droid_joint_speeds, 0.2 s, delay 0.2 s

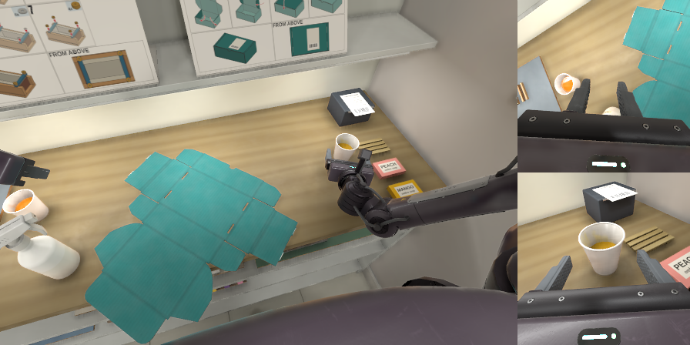R joints 63 65 -127 101 55 -58 -97, 527 -415 61, 84 -43 -34, -46 -89 0, 96. L joints 127 72 -122 115 -66 -8 -82, 534 330 257, 49 0 -87, -46 -85 -26, 39. Torso joints 812. Base. Head -16 54. Camera 125 -20 653, 57 -16 -81, -28 -96 0

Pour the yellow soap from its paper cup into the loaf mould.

[-0.05, -0.09, 0.18, -0.31, -0.42, 0.12, 0.34, 0.13, 0.00, 0.00, 0.00, 0.00, 0.00, 0.00, 0.00, 0.65, 0.000, 0.000, 0.000, 0.00, 0.00, 0.00]
